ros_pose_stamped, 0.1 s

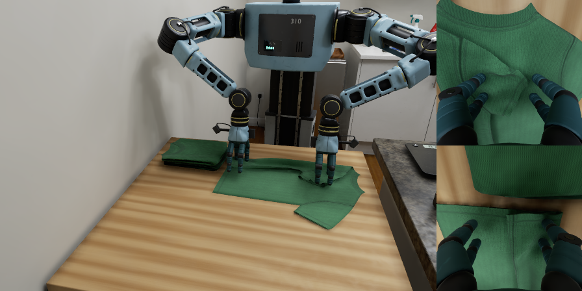R 385 -75 875, 15 3 -99, -98 -13 -16, 102, tips 19 -59 131, 19 60 131, -19 59 131, -19 -58 131. L 367 206 875, 18 3 -98, 98 12 18, 73, tips 19 44 131, 19 -45 131, -19 -45 131, -19 44 131. Base. Camera 1353 268 1425, -83 -36 -43, -39 92 -2
right_pose: {position: {x: 0.3849, y: -0.0753, z: 0.8754}, orientation: {x: -0.750, y: 0.657, z: -0.048, w: 0.063}}
right_gripper: {position: 0.1024}
right_thumb: {thumb_x: 0.0186, thumb_y: -0.0586, thumb_z: 0.1311}
right_index: {index_x: 0.0186, index_y: 0.0600, index_z: 0.1310}
right_middle: {middle_x: -0.0186, middle_y: 0.0594, middle_z: 0.1308}
right_ring: {ring_x: -0.0186, ring_y: -0.0583, ring_z: 0.1309}
left_pose: {position: {x: 0.3666, y: 0.2057, z: 0.8754}, orientation: {x: 0.658, y: 0.748, z: 0.070, w: 0.057}}
left_gripper: {position: 0.0731}
left_thumb: {thumb_x: 0.0186, thumb_y: 0.0439, thumb_z: 0.1311}
left_index: {index_x: 0.0186, index_y: -0.0454, index_z: 0.1312}
left_middle: {middle_x: -0.0186, middle_y: -0.0453, middle_z: 0.1313}
left_ring: {ring_x: -0.0186, ring_y: 0.0436, ring_z: 0.1310}
base: {forward: 0.0000, left: 0.0000, turn_left: 0.000}

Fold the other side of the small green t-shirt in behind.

right_pose: {position: {x: 0.3871, y: -0.0755, z: 0.8855}, orientation: {x: -0.749, y: 0.657, z: -0.052, w: 0.068}}
right_gripper: {position: 0.1049}
right_thumb: {thumb_x: 0.0186, thumb_y: -0.0586, thumb_z: 0.1315}
right_index: {index_x: 0.0186, index_y: 0.0618, index_z: 0.1308}
right_middle: {middle_x: -0.0186, middle_y: 0.0617, middle_z: 0.1303}
right_ring: {ring_x: -0.0186, ring_y: -0.0587, ring_z: 0.1308}
left_pose: {position: {x: 0.3701, y: 0.2062, z: 0.8894}, orientation: {x: 0.674, y: 0.733, z: 0.068, w: 0.058}}
left_gripper: {position: 0.0775}
left_thumb: {thumb_x: 0.0186, thumb_y: 0.0441, thumb_z: 0.1311}
left_index: {index_x: 0.0186, index_y: -0.0494, index_z: 0.1312}
left_middle: {middle_x: -0.0186, middle_y: -0.0472, middle_z: 0.1321}
left_ring: {ring_x: -0.0186, ring_y: 0.0437, ring_z: 0.1310}
base: {forward: 0.0001, left: 0.0001, turn_left: 0.000}
